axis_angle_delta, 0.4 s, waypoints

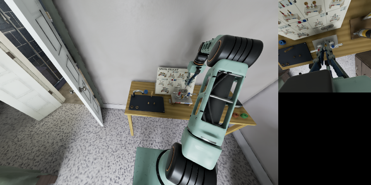R 608 -201 218, 0 0 -100, 1 -100 0, 10. Base. Camera -1 143 740, 66 7 -75, 10 -99 0

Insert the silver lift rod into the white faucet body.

position: -0.1 -0.2 -0.6; rotation: 0.00 0.00 -1.00 0.5; gripper: 0.0
